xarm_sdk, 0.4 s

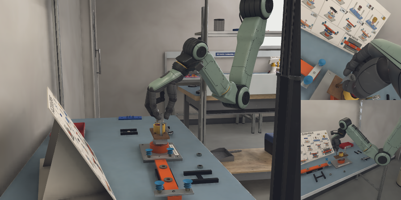R 477 353 161, 0 0 -100, 98 21 1, 10, tips 20 41 148, 31 68 150, 8 72 150, -13 50 70. Base. Camera 425 1383 389, 9 -98 -17, -100 -9 -1
arm.set_servo_cartesian([476.8, 352.8, 161.4, 179.7, -0.1, 101.9])
arm.set_gripper_position(75)
arm.move_thumb(20.1, 40.7, 148.4)
arm.move_index(30.7, 68.2, 149.9)
arm.move_middle(7.7, 71.7, 149.7)
arm.move_ring(-13.3, 49.5, 69.8)
base.move(0.0, 0.0, 0.0)

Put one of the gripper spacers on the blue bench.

arm.set_servo_cartesian([472.7, 354.9, 208.7, 179.9, 0.0, 101.9])
arm.set_gripper_position(0)
arm.move_thumb(20.1, 48.7, 146.4)
arm.move_index(29.8, 64.8, 149.0)
arm.move_middle(7.6, 67.5, 148.0)
arm.move_ring(-13.3, 51.4, 67.4)
